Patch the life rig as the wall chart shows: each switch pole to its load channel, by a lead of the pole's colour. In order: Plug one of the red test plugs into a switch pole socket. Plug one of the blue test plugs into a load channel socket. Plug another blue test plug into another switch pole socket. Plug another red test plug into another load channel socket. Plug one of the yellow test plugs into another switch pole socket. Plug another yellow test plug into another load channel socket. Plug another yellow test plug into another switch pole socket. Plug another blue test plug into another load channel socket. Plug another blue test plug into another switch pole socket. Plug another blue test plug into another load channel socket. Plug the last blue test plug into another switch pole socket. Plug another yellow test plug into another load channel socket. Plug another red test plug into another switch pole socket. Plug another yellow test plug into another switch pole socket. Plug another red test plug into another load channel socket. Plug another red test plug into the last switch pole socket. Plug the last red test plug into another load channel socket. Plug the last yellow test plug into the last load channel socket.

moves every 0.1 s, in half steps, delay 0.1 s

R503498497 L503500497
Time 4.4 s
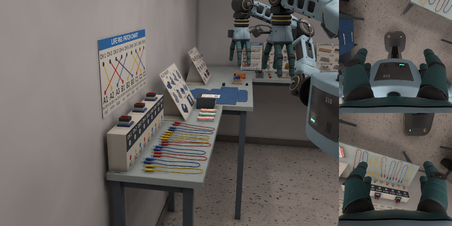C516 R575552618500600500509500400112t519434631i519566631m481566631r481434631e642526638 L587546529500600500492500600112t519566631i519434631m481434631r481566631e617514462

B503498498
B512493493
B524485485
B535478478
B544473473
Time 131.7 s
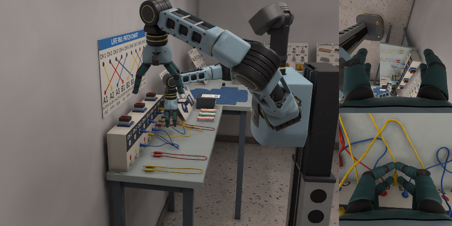C516 R503636671501600500489500401000t518493629i519506628m481511630r481489629e577575688 L493555508501598520400500505112t519566631i519434631m481434631r481566631e553533462

R468440456501518501500
R473460473500512500500
R479478487
R484490496
R493496499
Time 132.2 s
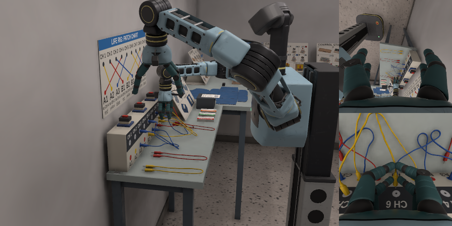C516 R497626664501600500478500402000t518493629i519506628m481511630r481489629e570573685 L493555508501598520400500505112t519566631i519434631m481434631r481566631e554533462

hold
hold
R496500501
R489500503e487494493
R484500504e482490490
R483498503e486494491
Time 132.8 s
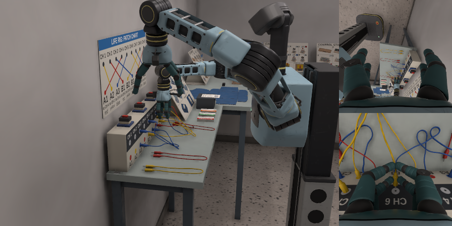C516 R495626664501600500478500402000t518493629i519506628m481511630r481489629e569572684 L493555508501598520400500505112t519566631i519434631m481434631r481566631e554533462

R484498504
R484498501
R486500503
R483500503
R482502504
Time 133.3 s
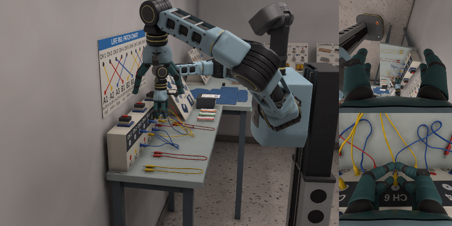C516 R492626665501600500478500402000t518493629i519506628m481511630r481489629e566572682 L494555508501598520400500505112t519566631i519434631m481434631r481566631e554533462

R482502504
R484500504
R484500504
hold
hold
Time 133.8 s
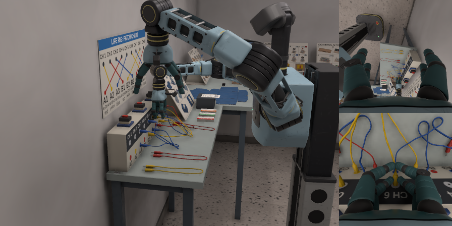C516 R490627665501600500478500402000t518493629i519506628m481511630r481489629e564572681 L494555508501598520400500505112t519566631i519434631m481434631r481566631e553533462

hold
hold
hold
R497500500t500514493i500479488m500475486r500525487
R503500500t500504497i500492495m500487494r500513494
Rt500492501i500507501m500502500r500498500
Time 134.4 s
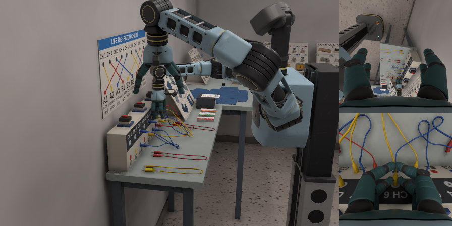C516 R490626665501600500478500402000t518493629i519506628m481511630r481489630e564572681 L494555508501598520400500505112t519566631i519434631m481434631r481566631e553533462

Rt500489502i500512502m500508501r500493501
Rt500488502i500514503m500508501r500492501
Rt500494501i500509502m500507501r500493501
Ri500503501m500503501r500497501
R506494497m500500501r500500501
